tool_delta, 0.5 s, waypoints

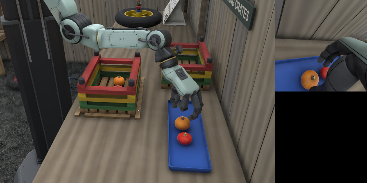R 166 545 783, -1 100 1, 64 1 -76, 65, tips 19 14 149, 31 98 150, 9 98 150, -13 48 80. Base. Camera 1483, 0 52 86, 100 0 0

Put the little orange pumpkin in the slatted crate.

R499502556499501500500t500500500i500499500m500500500r500500500 B500500500
